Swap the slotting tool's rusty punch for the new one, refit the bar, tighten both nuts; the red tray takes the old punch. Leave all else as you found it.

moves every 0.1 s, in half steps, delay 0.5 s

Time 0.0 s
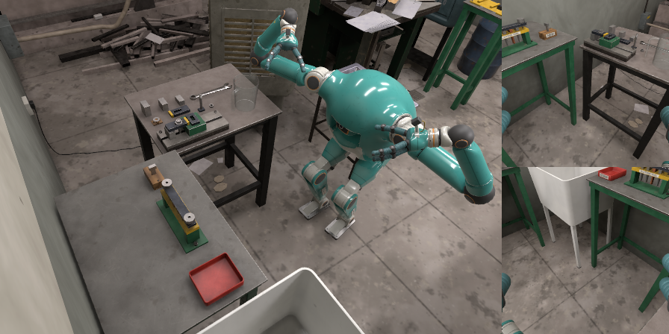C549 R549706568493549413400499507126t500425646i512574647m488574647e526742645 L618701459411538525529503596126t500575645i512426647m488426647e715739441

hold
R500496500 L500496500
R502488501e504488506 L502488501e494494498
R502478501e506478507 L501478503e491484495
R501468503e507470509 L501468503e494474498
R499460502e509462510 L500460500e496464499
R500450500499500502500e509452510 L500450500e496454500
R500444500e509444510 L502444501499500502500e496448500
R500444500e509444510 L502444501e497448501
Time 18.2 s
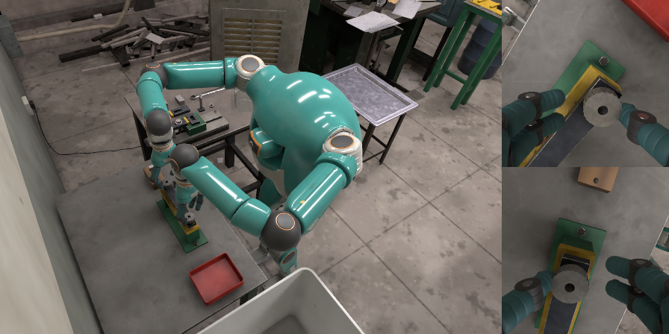C549 R453727431500600501559499581043t500466646i512525647m488526647e433681501 L473726400499600500463500407043t500535647i512474646m488475647e534679354

R425502547i500490499 L418502525m500512498
R474502548i500492499m500493499 L464500540t500501500m500509498
R538500546i500498500m500491499 L524502556i500511498m500502499
R563496519m500497500 L555498536i500504500
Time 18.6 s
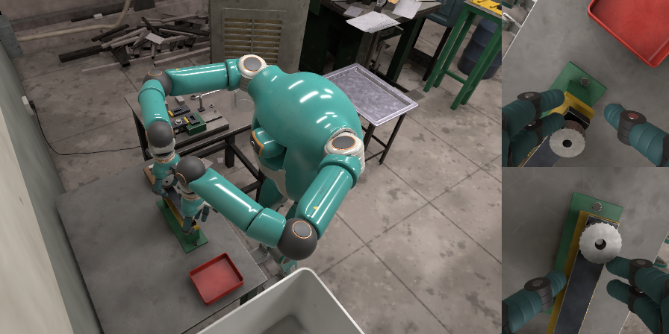C549 R451727423501600502558498581038t500474645i512532648m488526647e434681497 L472726392501600501462501407038t500525645i512474646m488466648e533679354

R550496487i500501500m500499500 L552498498i500501500m500499501
R528500476 L532502484
Lt500492498
Rt500508499 Lt500490498
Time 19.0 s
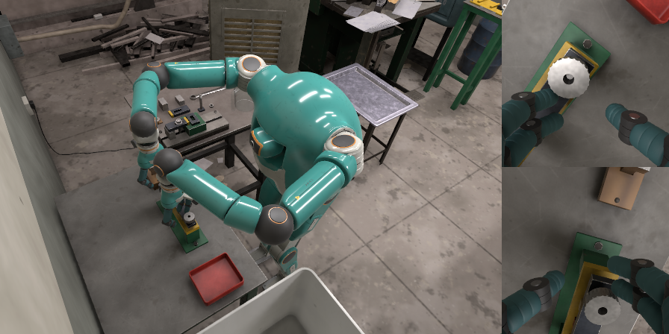C549 R443727434501600501559499581036t500473646i512525647m488527647e431680508 L462726400501600501463501407035t500527645i512472647m488475646e525679360

Rt500510498 Lt500489498
Rt500512498 Lt500488498
R509502504t500514497 L508500507t500486498
R529500498t500515497 L528500506t500485498
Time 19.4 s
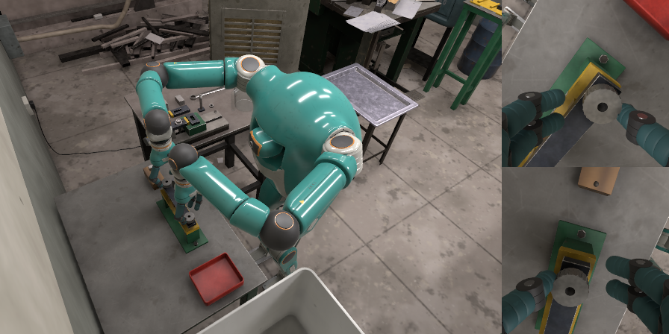C549 R450726433500600501559500581042t500466647i512526647m488526647e432680504 L469726401499600500463500407042t500534646i512475646m488474647e530679357

R544500486t500516497 L546500498t500484497
R522502457t500517496 L532500465t500483497
R483502436t500513497 L499500435t500487497
R454502470t500498500 L460500457t500502500
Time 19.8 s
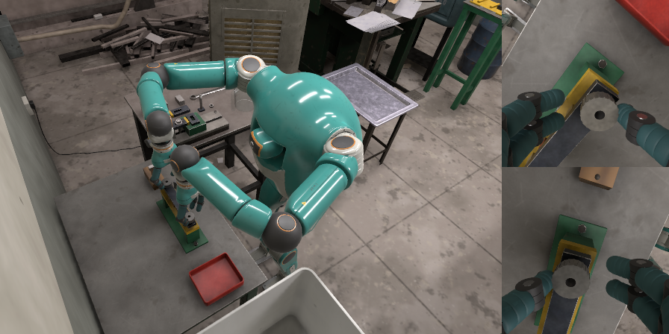C549 R451726432500600501559500581043t500466647i512526647m488526647e432680504 L470726400499600500463500407042t500534646i512474646m488474647e530679356

R440502522t500492502 L437502504t500508502
R427500547 L419498527t500509502
R425502547t500494501i500489498e487492553 L417500527t500506501m500513498
R473502550 L464502540i500508499
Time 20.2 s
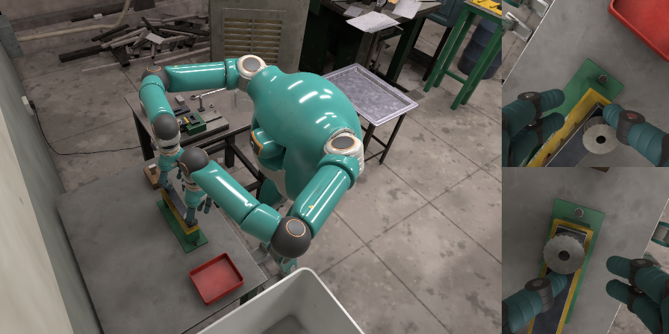C549 R454726424500600501559499581027t500482643i512526647m488526647e435681495 L476726393499600500463500407026t500518644i512474646m488474647e537679352

R537500548i500498499m500491498 L526504557i500510498m500502499
R563496519m500497499 L556496534i500503500
R553498484m500499500 L556496498m500499500
R551500468m500501500 L554502482t500499500i500499500e544494469
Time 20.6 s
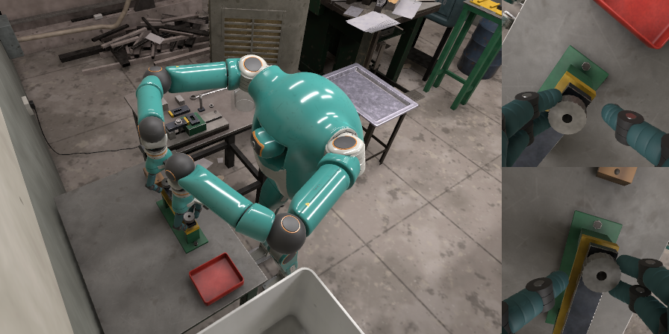C549 R444726429501600501559499581040t500475645i512529647m488535648e433680503 L464726396500600501462501408040t500525645i512465648m488471647e526679360

R558502466t500507499 L559506484t500492499i500499500
R526502452t500511499i500501501 L536500460t500489499
R481502437 L499500434
R451502471t500501500 L460500459t500499500
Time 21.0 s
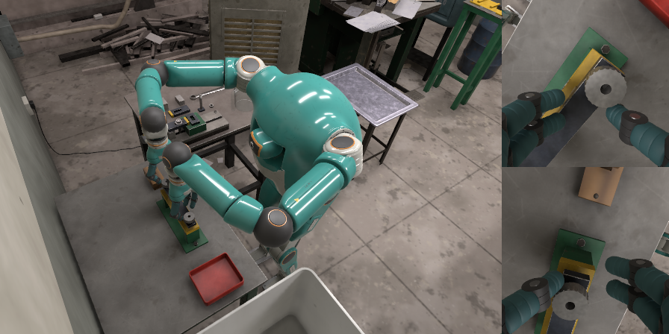C549 R448726436499600501559500580039t500469646i512525646m488525646e432680506 L467725403498600500463499407039t500532646i512475646m488475646e529679357

R439502520 L436502506
R427500545i500496499 L420500526t500502500
R427502545i500489498 L423502524m500512499
R479502545m500492499 L469502537i500509499
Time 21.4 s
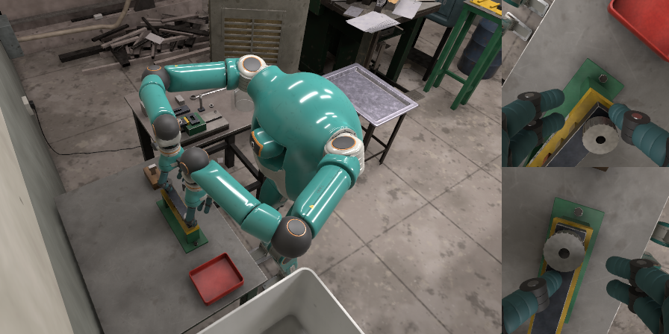C549 R455726426500600501559499581036t500473645i512526646m488526646e435680495 L476726395499600500463500407035t500526646i512474646m488475646e538678352

R543502546i500498500m500492499e491494546 L526504555i500509499m500502500
R563496519m500497500 L555498536i500503500
R552496485i500501500m500499500 L554496499m500499500
R550500470 L554500482i500499500
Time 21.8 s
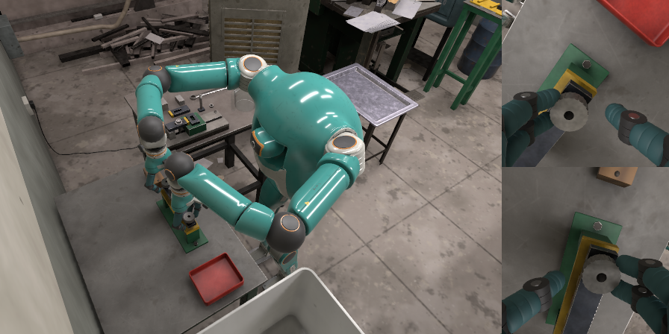C549 R441726431500600501559499581039t500473645i512527647m488532647e433680503 L462725397500600501462501407039t500527646i512467647m488473647e526678360

R558504466t500507499m500501500 L559506484t500492499
R526500452t500510499 L536500460t500489498
R483500438t500507499 L499498435
R457504478t500501500 L463500467t500498500
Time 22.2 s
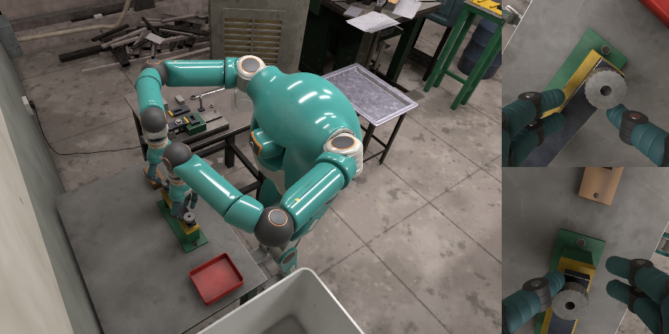C549 R448726436499600501559500581039t500469646i512525647m488525646e432679506 L467725403498600500463499407040t500532646i512475647m488475647e529678357

R454502532t500504500i500496500m500496500 L448502519t500497501i500504500m500505500
R471498544t500505500i500499500m500495500 L461498537t500496501i500505500m500502500
R490500526i500499499 L485502522t500495500i500505500m500502499
Rt500505500i500504500m500495500 Lt500494500i500505500
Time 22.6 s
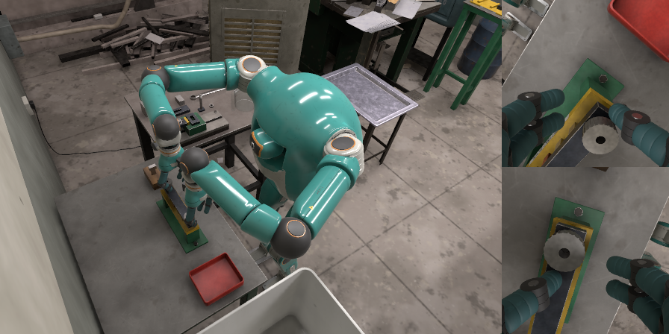C549 R455726426500600501559499581036t500473645i512526646m488526647e435680495 L476726395499600500463500407035t500527645i512474647m488474647e537679352

Rt500501500i500499500m500499500 L503500499t500499500i500501500m500502500
Rt500508497i500491499m500494498 Lt500492497i500507498m500510498
R499500502500494500500t500514494i500486497m500489496 L499500502500494500500t500485493i500513495m500516496
R500500500500468500500t500516493i500486496m500487495 L500500500500468500500t500480491i500517494m500517495
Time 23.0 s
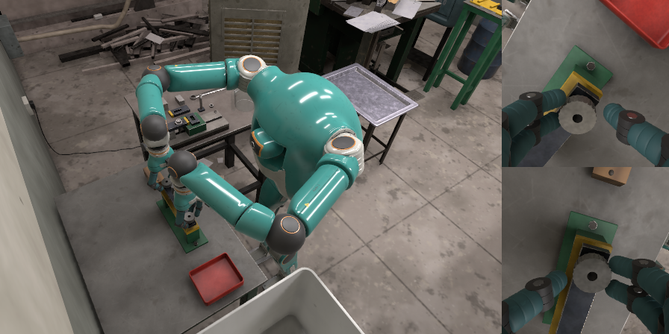C549 R448726430500600501559499581030t500478645i512526647m488523647e433680502 L468726397500600501463501407030t500523646i512477647m488474647e531679356

R503500499500442500500t500516494i500490497m500487496 L502498501500442500500t500484493i500515495m500511497
R502498501500440500500t500516493i500490497m500486495e500496500 L502496501500440500500t500485494
R502496501500454500500t500514495i500492498m500487496 L502496501500454500500
R501490503500474500500t500517493i500490497m500485495 L499490502500476500500
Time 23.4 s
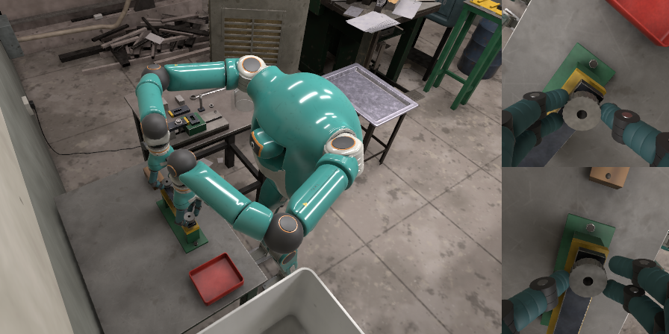C549 R448726430500600501558499581026t500480645i512524646m488521646e433680502 L469726397500600501463500407024t500520645i512479647m488477646e531679356

R501484503t500519492i500489496m500484494 L499484502500492500500
R501478503t500513495i500493498m500488496 L500480504
R501480503 L501480503
R500488500 L500488500t500483493i500516494m500512496
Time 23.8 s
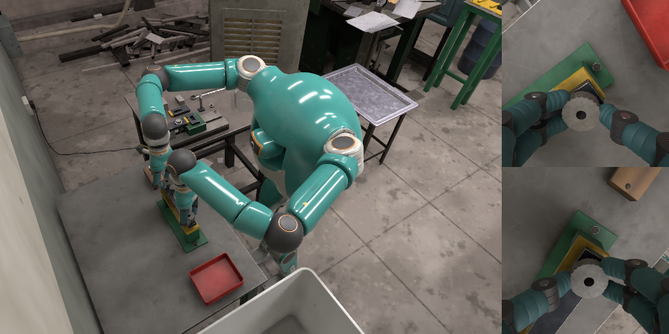C549 R449726429500600501521499598022t500481644i512520645m488521646e433680501 L469725397500600500503500400022t500518645i512479646m488479646e531679356

R500496500t500514495i500492498m500487496 L500496500t500481492i500518493m500514495
Rt500516494i500490497m500485495 Lt500479491i500519493m500516495
Rt500518492i500488496m500483494
R498500499t500519491i500487495 L498500499i500519493m500515495
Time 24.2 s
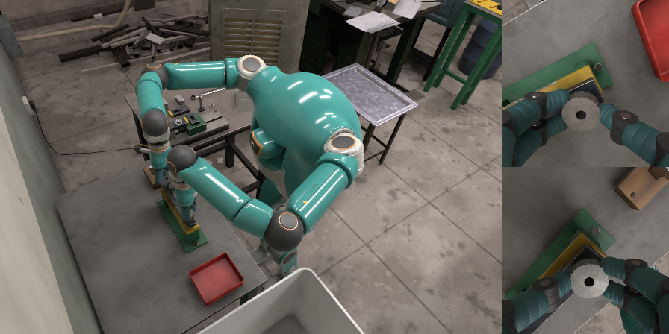C549 R449722430500600501517499599022t500481644i512521645m488521646e433678501 L469722398500600500507501400022t500518645i512479646m488479646e530676356

R487498495500506500500t500521491i500485495m500481493 L491498490500506500500
R473498492500514500500 L482498478500514500500
R456498488500524500500 L472498462500524500500
R440500484500532500500 L461498451500530500500
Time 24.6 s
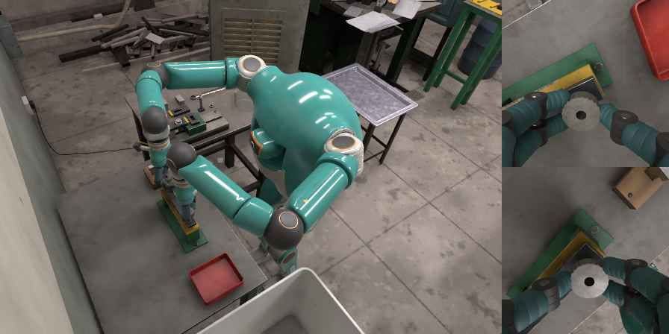C549 R449721430500600501517499598022t500482644i512521645m488521646e433678501 L469721398500600500507500400021t500518644i512479646m488479646e530676356

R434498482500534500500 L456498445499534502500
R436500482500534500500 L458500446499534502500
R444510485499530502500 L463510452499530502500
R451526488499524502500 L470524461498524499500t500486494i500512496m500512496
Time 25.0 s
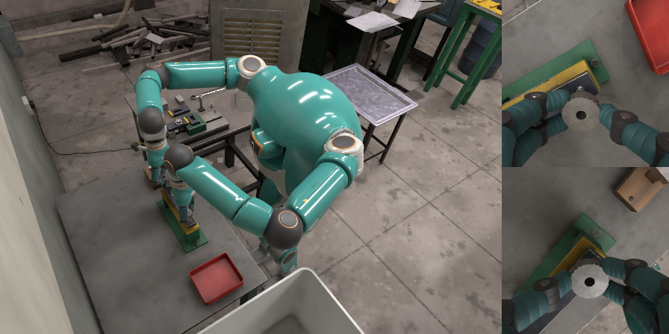C549 R445721429500600501524499597022t500482644i512521645m488521646e433678501 L466721394500600501499501400021t500518644i512479646m488479646e530676357

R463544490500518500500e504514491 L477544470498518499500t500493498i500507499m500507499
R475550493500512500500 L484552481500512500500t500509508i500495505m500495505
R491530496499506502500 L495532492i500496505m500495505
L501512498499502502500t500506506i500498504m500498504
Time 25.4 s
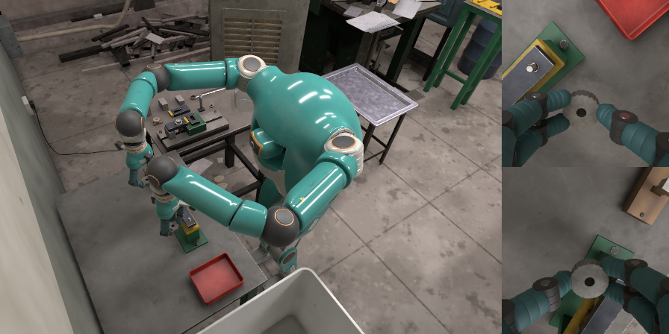C549 R431721425501600501548499588022t500482644i512521645m488521646e434678497 L457721383499600501475501403000t500504639i512492642m488489643e527676359

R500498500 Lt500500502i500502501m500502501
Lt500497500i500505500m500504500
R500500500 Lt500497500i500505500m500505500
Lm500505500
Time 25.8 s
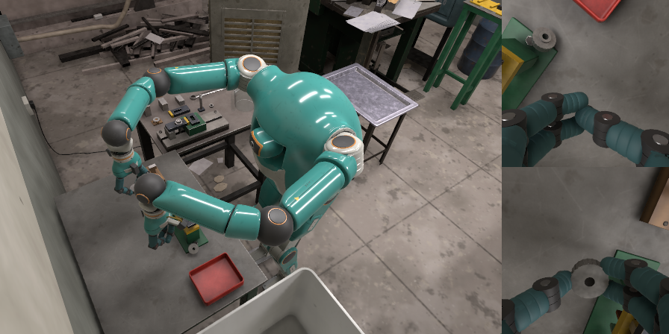C549 R424730423501600501558499581022t500482644i512521645m488521646e434681496 L453730377500600501464501407000t500503642i512493644m488491644e525680360

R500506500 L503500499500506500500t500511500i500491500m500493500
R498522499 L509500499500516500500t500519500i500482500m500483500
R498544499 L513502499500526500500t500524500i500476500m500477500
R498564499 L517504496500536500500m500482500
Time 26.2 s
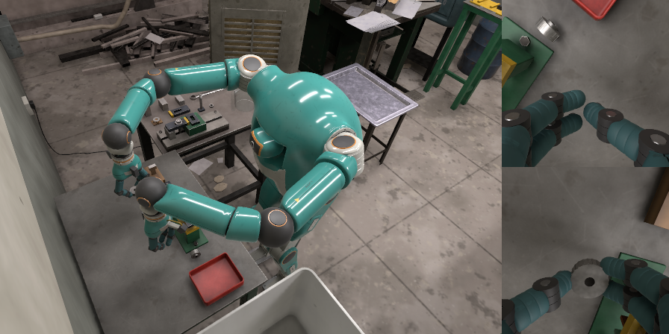C549 R424730423500600501559499581022t500482644i512521645m488521646e434681496 L453730377499600501463500407000t500506645i512493647m488491646e526680360

R498574499502502501500 L521504495500542500500
R498572499 L522504498500542500500
R498558499 L521502495498542499500
R497540501 L520502497499542497500
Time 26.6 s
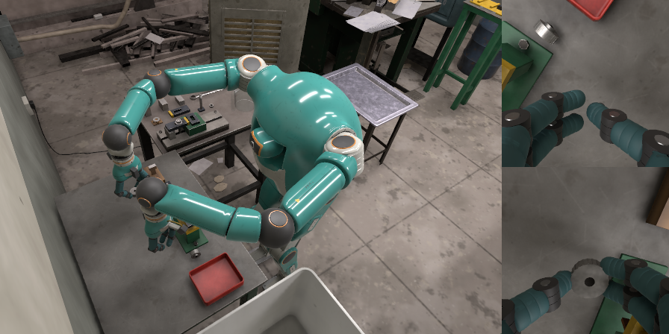C549 R424734422500600501559499581022t500482644i512521645m488521646e434684496 L454730377499600501456500410015t500517646i512485647m488485647e527680359

R499528502t500510496i500492498m500490497 L522504498501538498500
R500522500t500499500i500499500m500499500 L526508504500534500500
R501514498t500499500i500501500m500501500 L531512509500526500500
R500506500t500498500i500503500m500503500 L536514518500516500500
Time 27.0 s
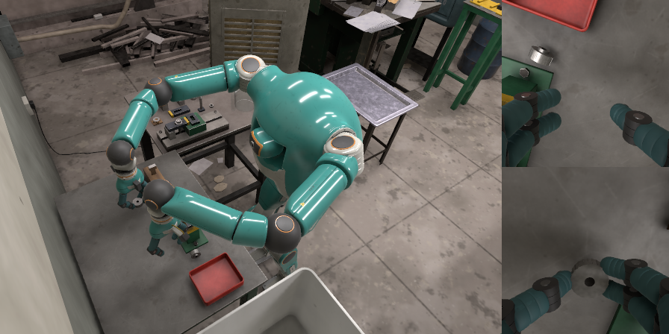C549 R423749422500600502559499580022t500482644i512521645m488521646e435692496 L458731376499600501430500428043t500531646i512470647m488471647e531681356

Rt500497500i500504500m500504500 L536518524
Rt500492500i500508500m500507500 L534524523501502498500
Rt500490500m500507500 L527528519
Rt500490501i500504501m500507500 L518532513
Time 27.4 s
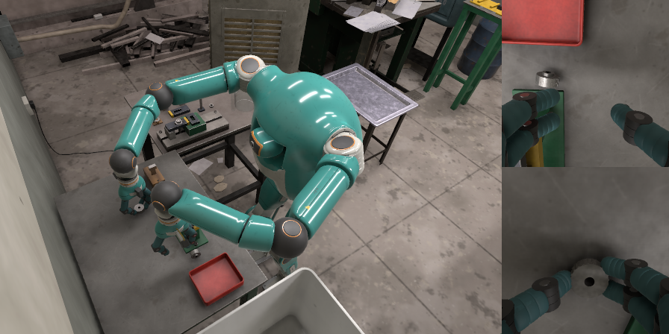C549 R423755422500600501559499581024t500480645i512521646m488521646e435694496 L464732376499600500413499450043t500531646i512470647m488470647e536682353

Rt500492501m500505500 L510534508
L504532506
Rt500501500m500499500 L501522503
Rt500507499i500496499m500494499 L500510500
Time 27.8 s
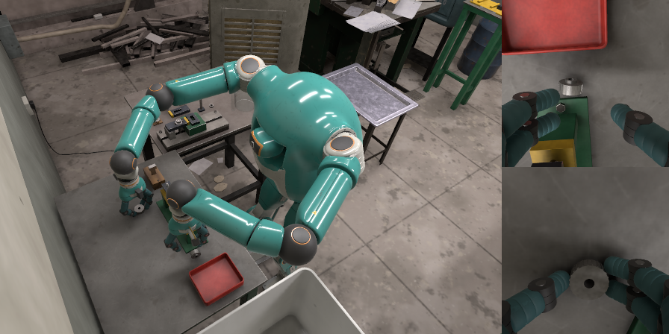C549 R423755422500600501559499580037t500474645i512528646m488527646e435695496 L472738381500600500411500455043t500531646i512470647m488470647e540684350

Rt500514497i500492498m500489498 L500502500
Rt500516495i500489497m500487497
Rt500496501i500503501m500502501
L500508500t500499500i500501500m500501500
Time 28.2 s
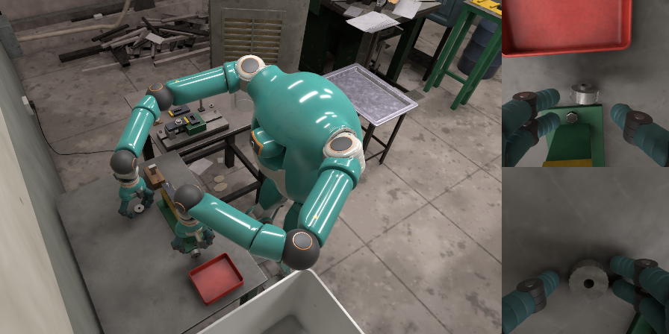C549 R423755422500600501559499580046t500468645i512529647m488532646e435695496 L473744383500600500411500455043t500531646i512470647m488470647e541688350

Rt500488503i500508502m500508502 L499522502500502500500
Rt500495502i500504501m500504501 L499532502
Rt500497501i500501500 L500532500
L500528500t500495500i500506500m500505500
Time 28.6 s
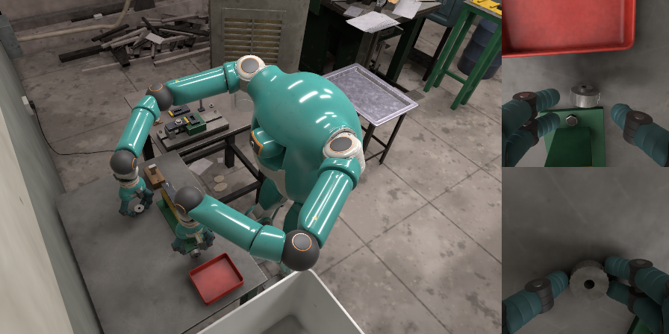C549 R423756422500600501559499580025t500480642i512522645m488522645e435695496 L473744382500600500411500455043t500531646i512470647m488470647e541688350

L500524500
Rt500498500 L498516499t500495500i500506500m500505500
Lt500495500i500506500m500505500
Lt500495500i500506500m500505500
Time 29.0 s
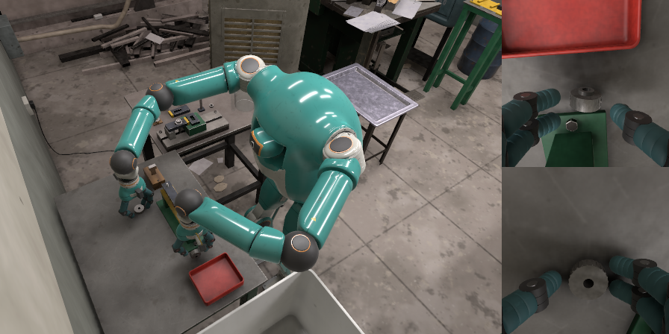C549 R423755422500600501559499580042t500470645i512529647m488529647e435695496 L473749383500600500410500456042t500530646i512471647m488471647e541691350

Lt500495500i500506500m500505500
Lt500499500i500501499m500505500
Lm500505500
Lt500495498i500505498m500502499
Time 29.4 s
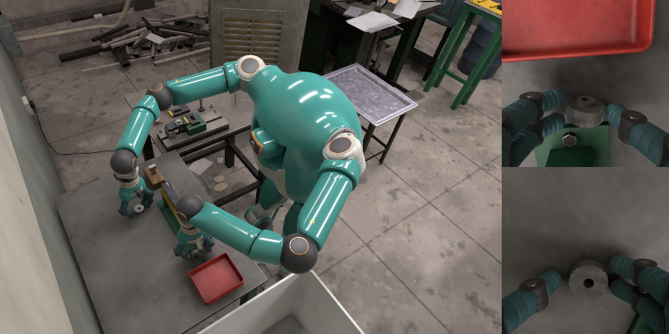C549 R423755422500600501559499580043t500470645i512529647m488529647e435695496 L473754383500600500410500455030t500525646i512477647m488476647e541693350

Lt500488496i500510497m500505498
Rm500499500 L500496500t500486495i500511497m500506497
Rt500500501 L500488500t500488496
L500480500i500511497
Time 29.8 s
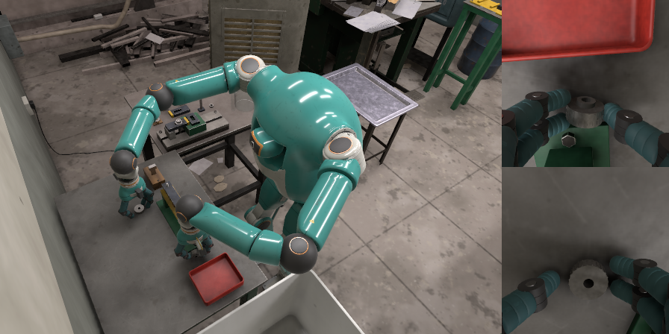C549 R423755422500600501559499580043t500469645i512529647m488529647e435695496 L473754383500600500410500455026t500523646i512479647m488480647e541693350

L500478500i500513496
L498482499t500488496
Lt500487495i500515495m500504499
Rt500500499 Lt500485495i500516495m500505499
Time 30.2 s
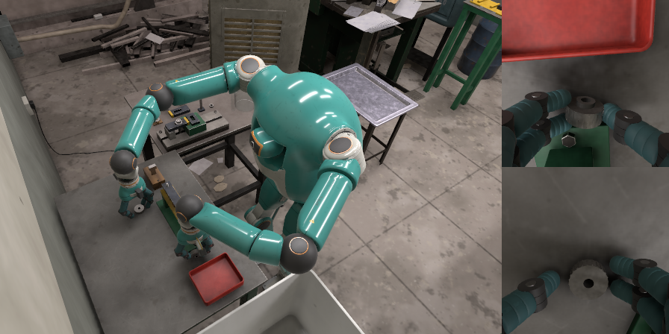C549 R423755422500600501559499580043t500469645i512529647m488529647e435695496 L473753383500600500410500456022t500521645i512479647m488483646e541692350

hold
hold
L490492492
Rm500501500 L478482485
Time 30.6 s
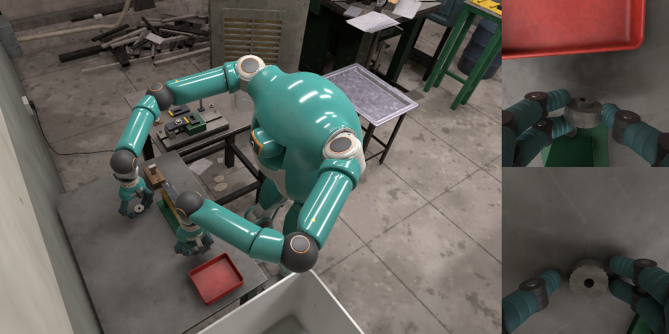C549 R423755422500600501559499580042t500470646i512529647m488529647e435695496 L473749383500600500410500456021t500520645i512479647m488484645e541690350

L468478482503500503500
L463480478508498507500
L458486476520492514500
L453494476531488520500
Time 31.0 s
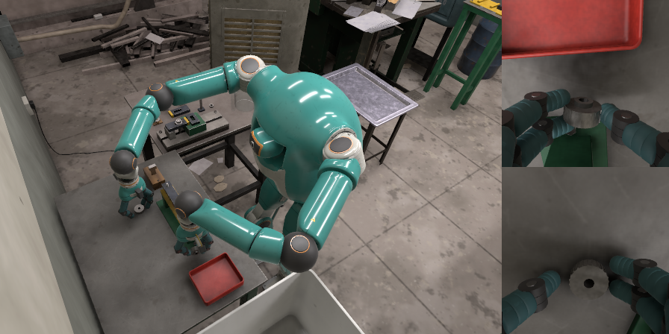C549 R423755422500600501559499580042t500469645i512529647m488529647e435695496 L473749383500600500410500456020t500519645i512479647m488484645e540690350

L452502475538488523500
Rt500501501 L455504479542488524500
L462512488544490525500
L470522495543494527500
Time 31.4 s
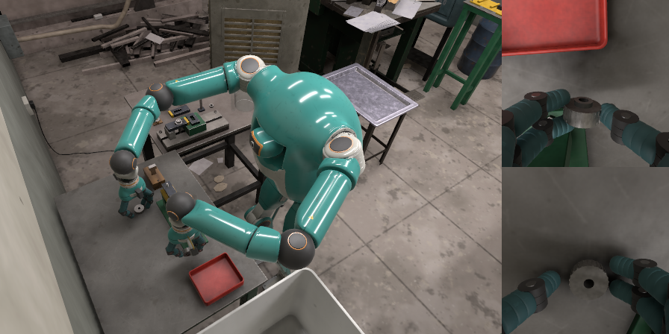C549 R423755422500600501559499580042t500470645i512529647m488529647e435695496 L465745378496600505411499454020t500519645i512479647m488484645e539690351

L476530502543498529500
L482530504539500527500
L490526505525500518500t500487495i500518494
L497518503512500509500t500490496i500513496m500504499
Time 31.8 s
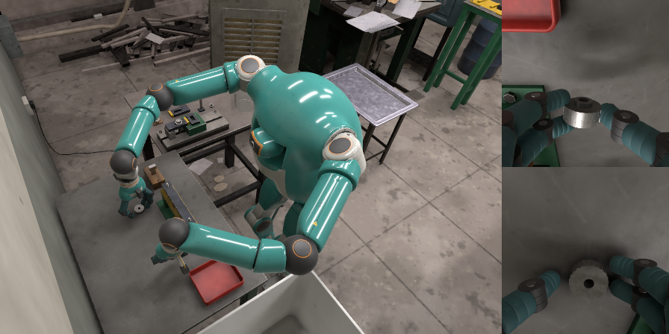C549 R423755422500600501559499580042t500470645i512529647m488529647e435695496 L455745374478592533416499446020t500519645i512479647m488484645e543698350

L499514502t500497499i500505499m500501500
Rt500500499 L499514502t500501500i500499500m500499500
L500508500t500502500i500498500m500498500
Lt500503500i500497500m500496500
